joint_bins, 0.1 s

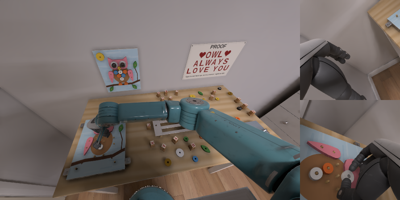R joints 75 -4 -85 88 45 -65 36, 418 185 57, 0 -1 -100, 52 85 -1, 10, tips 18 29 107, 18 63 108, 6 45 63. L joints -21 38 68 142 67 -100 9, 282 468 167, 0 0 -100, -98 -17 0, 96, tips 15 12 123, 21 -106 124, 4 -106 125. Torso joints 263. Base. Head -9 46. Camera 165 -11 519, 69 -10 -72, -15 -99 0

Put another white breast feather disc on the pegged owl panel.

127 125 126 124 127 130 127 0 128 128 128 128 128 128 128 128 128 128 128 128 128 128 128 128 255 128 128 128 128 128 128 128 128 128 128 128 128 128 128 128
